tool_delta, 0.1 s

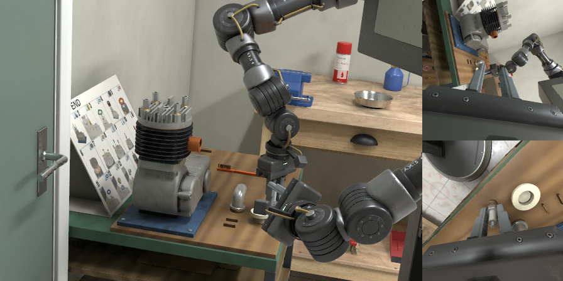R 214 689 1678, 0 100 0, -67 0 -74, 19. L 152 512 1263, -35 9 93, 47 -84 26, 30. Base. Camera 1542, 2 31 95, 100 -8 0

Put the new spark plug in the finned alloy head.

R497505469500500489481 L500500500 B500500500
